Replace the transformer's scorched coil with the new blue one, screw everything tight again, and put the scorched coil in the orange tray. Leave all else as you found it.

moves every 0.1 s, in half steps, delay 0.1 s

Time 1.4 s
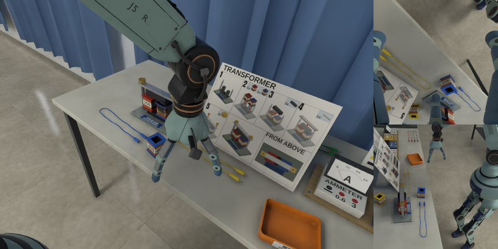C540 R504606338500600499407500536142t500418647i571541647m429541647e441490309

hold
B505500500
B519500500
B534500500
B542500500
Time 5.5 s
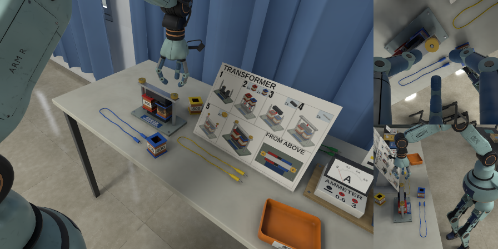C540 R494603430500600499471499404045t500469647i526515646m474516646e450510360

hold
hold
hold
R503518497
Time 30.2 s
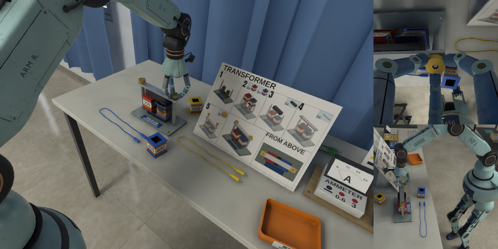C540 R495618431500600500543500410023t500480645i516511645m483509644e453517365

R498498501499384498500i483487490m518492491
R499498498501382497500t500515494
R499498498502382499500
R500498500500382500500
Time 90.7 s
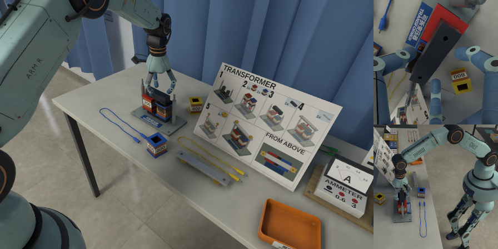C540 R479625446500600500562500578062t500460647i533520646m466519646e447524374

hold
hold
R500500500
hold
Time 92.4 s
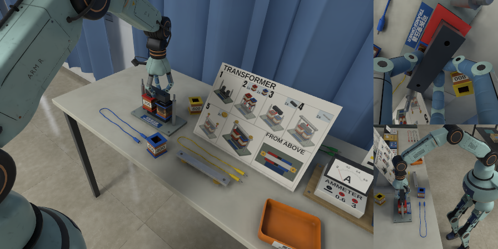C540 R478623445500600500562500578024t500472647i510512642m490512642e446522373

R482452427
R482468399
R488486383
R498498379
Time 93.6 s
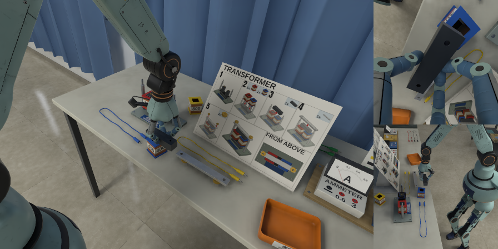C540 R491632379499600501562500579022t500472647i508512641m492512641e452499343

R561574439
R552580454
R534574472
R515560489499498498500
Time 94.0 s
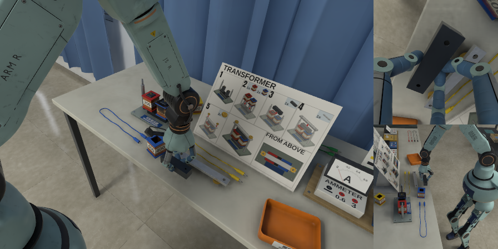C540 R501647369499600500562500578022t500472647i508512641m492512641e463507345

R504538498
R501518502
R501504502i495485493m505485493
hold
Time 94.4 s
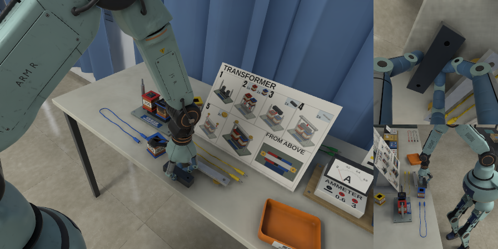C540 R502654368500600500561500579021t500472647i508512641m492512641e469513348

hold
R500502500t500512495i496494497m504494497
Rt500501500i500501500m500501500
R500498500t500498500i502501500m498501500
R498492501t500496500i504501500m496501500
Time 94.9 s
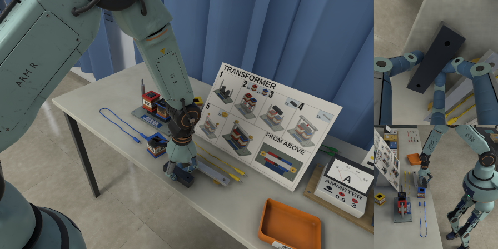C540 R502654368500600500561500579023t500471646i508513641m492513641e469513348

R499476503t500490500i515505503m485505503
R498456510t500480499i530513504m470513504
R490436533t500487500i528510504m472510504
R484424559t500494500i517505502m483505502
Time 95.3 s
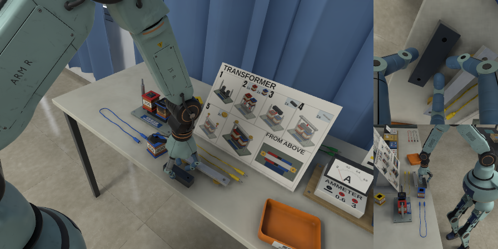C540 R502649369500600500561500579049t500460647i522518644m478518644e466510347

R480420579500502500500
R478422590i502499501
R477424597m499500501
R476430600
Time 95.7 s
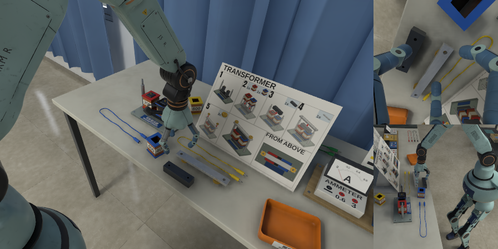C540 R498632385501600500562500578075t500454647i539523646m461523646e455503347

R476434604501500502500
R475440607m500499500
R474446610
R472454612
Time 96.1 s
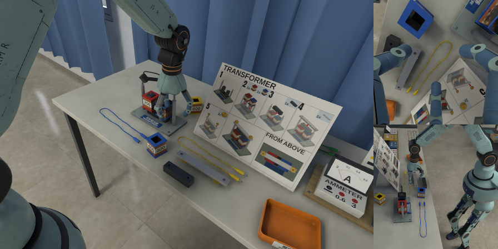C540 R492616411500600500562500578076t500454647i540523647m460523647e449504354

R474468610
R475488603
R480518580
R489544550
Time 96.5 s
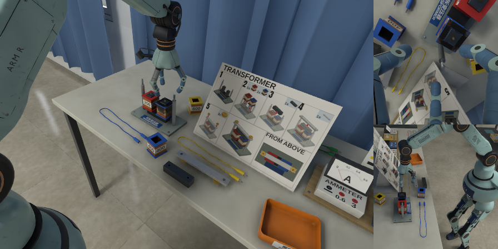C540 R487611431500600499562500578076t500454647i540523647m460523647e448511362

R497556523
R501554506
R500534500
R499512498
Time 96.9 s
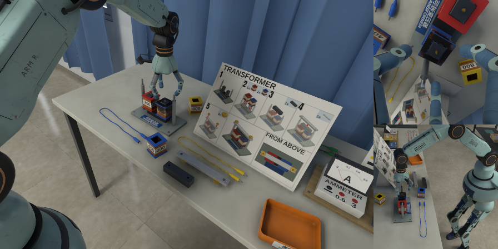C540 R485622438500600500562500578076t500454647i540523647m460523647e449520369

hold
R500500500500502500500
hold
hold
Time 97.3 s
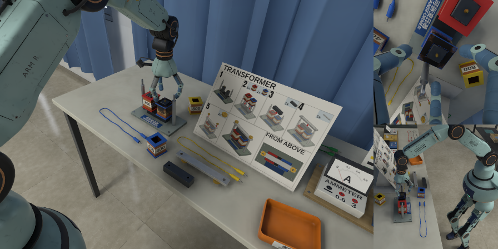C540 R485623438500600500563500578076t500454647i540523647m460523647e449520369

R500512500
R500526500500498500500
R500540500
R500546500
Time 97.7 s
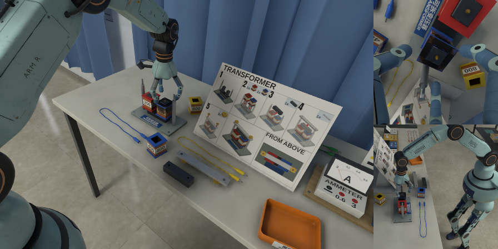C540 R485626438500600500562500578076t500454647i540523647m460523647e450521370

R500538500
R500524500
R500512500
hold
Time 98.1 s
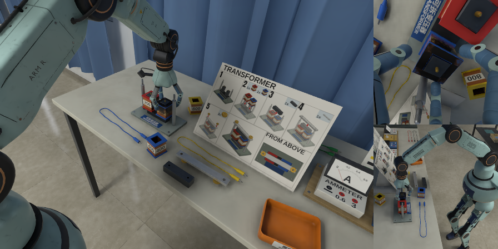C540 R485634438500600500562500578076t500454647i539523647m460523647e451525372

hold
Rt500506500i495497500m505497500
Rt500512500i490494500m511494500
Rt500512500i490494500m511494500
Rt500512500i489494500m511494500
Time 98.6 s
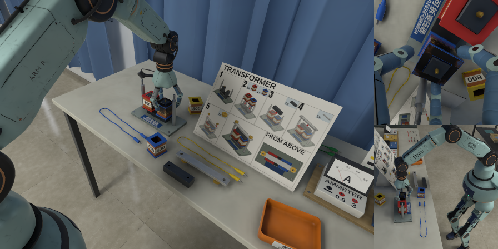C540 R485634438500600500562500578061t500462647i534520647m466519647e451525372

Rt500501499i496498498m503498498
Rt500503498i490495496m509495496
Rt500509496i483491493m517491493
Rt500512496i481490493m520490493
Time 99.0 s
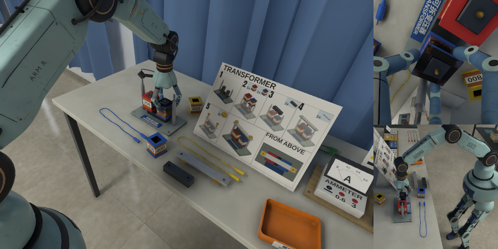C540 R485634438500600500562500578055t500467646i532518647m468517647e451525372

R499494498
R499484498m517492494
R500472500
R500448500t500508497
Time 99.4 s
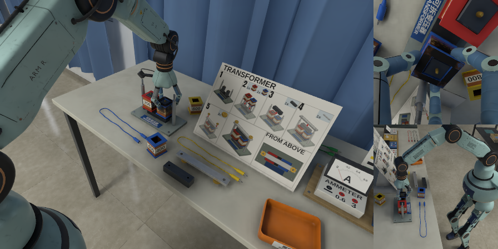C540 R485633438500600500562500578049t500470645i530515645m470515646e451524372

R499424498
R499396498
R502382495
R509378490500498500500
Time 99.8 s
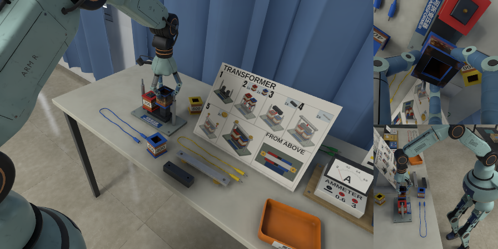C540 R485614438500600500562500578049t500470645i530515645m470515646e448515366

R516384478500496500500
R531394460500494500500
R547410443498494501500
R561438425498494501500i483494494m517493494
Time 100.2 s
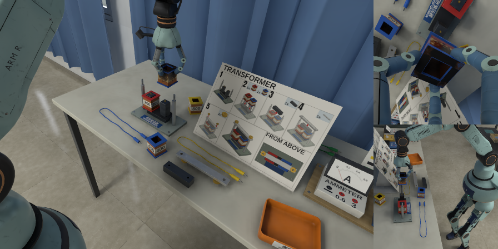C540 R490590432500600501559499580048t500470645i530515645m471515646e447506357

R570466415500494500500
R574494409500494500500
R576512408498494501500
R576524408497494499500
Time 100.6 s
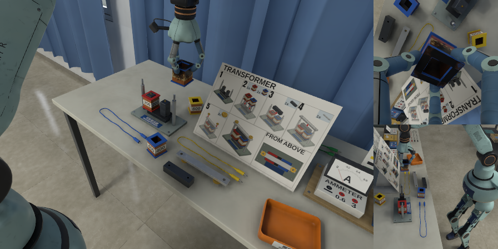C540 R504584415500600501556500583048t500470645i530515645m470515646e450502349

R574530409499494498500
R572530410499494498500
R574530409499494498500
R575532411499494498500
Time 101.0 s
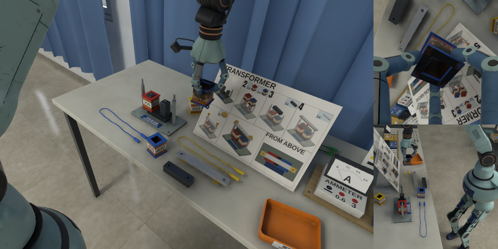C540 R520591395500600500552500585048t500470645i530515645m470515646e456501342

R574532409499494498500
R574532409
R574530409500496500500
R574530409500494500500
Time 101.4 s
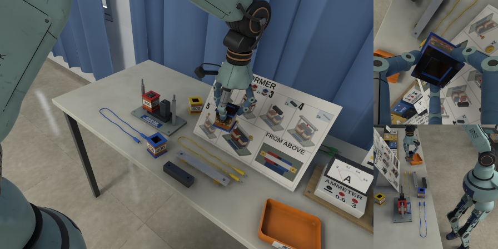C540 R536598375500600501549500587048t500470645i530515645m470515646e465503336

R574530409499494498500
R575530411499494498500
R574532409497494499500
R575536411497494499500
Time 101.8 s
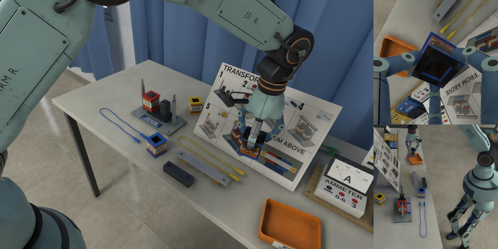C540 R552605356499600501545500589048t500470645i530515645m470515646e476509330

R572540414499496498500
R568548416
R565558419
R557568431
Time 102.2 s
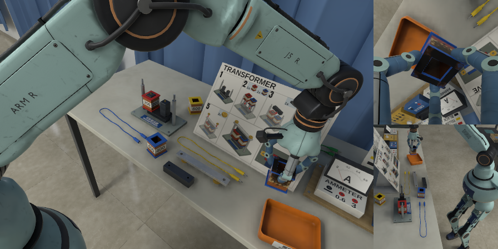C540 R568614336499600500542500591048t500470645i529515645m470515646e489519323

R547576443
R529570466
R513556484
R504530498
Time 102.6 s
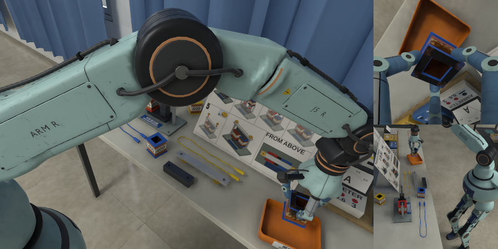C540 R578630324499600500542500591048t500470645i529515645m470515646e499533317

hold
hold
hold
R498514494
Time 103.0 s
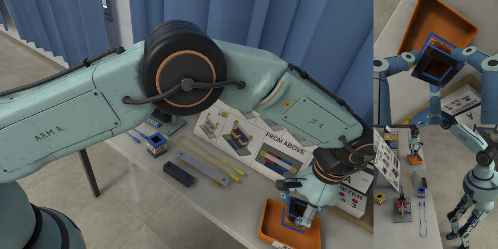C540 R579634323500600500542500591048t500470645i529515645m470515646e500535317

R495532489
R495544489
R500544496
R499534498
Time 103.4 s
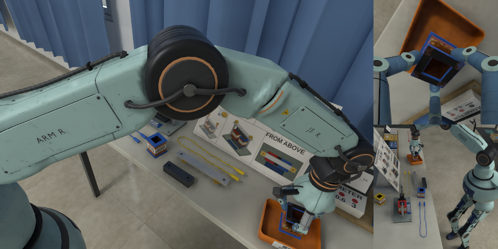C540 R578642322499600500542500591048t500470645i529515645m470515646e501539316

R500516500
hold
R500500500i483495495m518494494
hold
